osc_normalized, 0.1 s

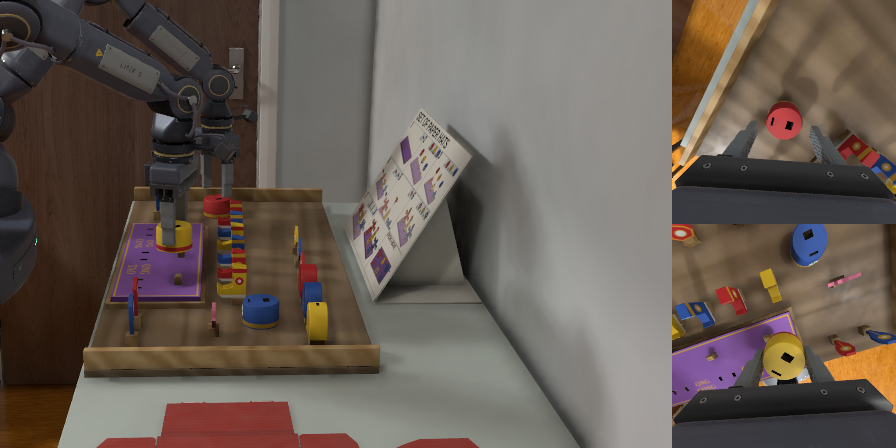R 443 -170 134, 0 0 -100, -24 -97 1, 55. L 509 320 75, 0 0 -100, 50 -86 0, 74. Base. Camera 515 -1694 631, 12 95 -30, 99 -11 4

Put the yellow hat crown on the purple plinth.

[0.004, 0.141, -0.001, -0.002, -0.002, 0.200, 0.05, 0.000, 0.000, 0.000, 0.000, 0.000, 0.000, -0.35, 0.000, 0.000, 0.000]
